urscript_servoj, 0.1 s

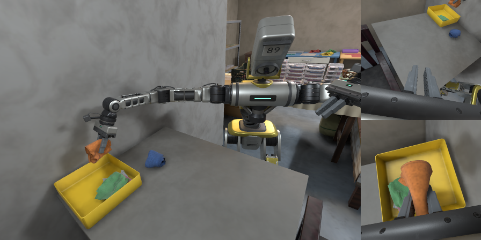R joints 109 82 -99 55 84 -68 -1, 443 -721 191, 44 -28 -86, -46 -89 5, 22. L joints 117 73 -80 125 126 -64 -10, 355 142 347, 29 -71 -64, -92 -38 0, 14. Torso joints 335. Base. Camera 982 -187 637, -86 -23 -45, -22 97 -8
servoj([1.8990, 1.4299, -1.7339, 0.9574, 1.4697, -1.1863, -0.0135]) # right
rq_move(204) # right
servoj([2.0334, 1.2818, -1.3999, 2.1800, 2.2062, -1.1141, -0.1681]) # left
rq_move(223) # left
set_torso([0.335])
set_base([0.000, 0.000, 0.0000])

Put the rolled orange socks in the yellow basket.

servoj([1.8885, 1.4163, -1.7268, 0.9034, 1.4850, -1.1782, -0.0549]) # right
rq_move(209) # right
set_base([0.000, 0.000, 0.0002])
